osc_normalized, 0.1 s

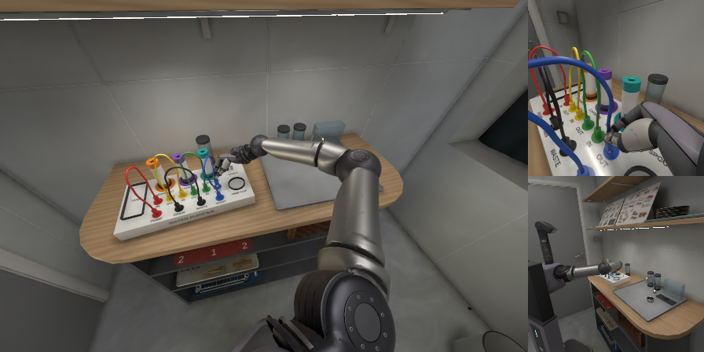R 562 -236 961, -2 73 -69, 100 -2 -5, 0, tips 13 35 104, 14 45 106, 6 38 53, -8 36 47. Base. Head -43 45. Camera 111 -58 1411, 52 -48 -70, -68 -74 0

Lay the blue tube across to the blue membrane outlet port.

[0.013, 0.003, -0.008, -0.040, -0.002, 0.000, 0.99, 0.000, 0.000, 0.000, 0.000, 0.000, 0.000, 0.000, 0.000, 0.000, 0.000, 0.000, 0.000, 0.000, 0.000, 0.000, 0.000, 0.000]
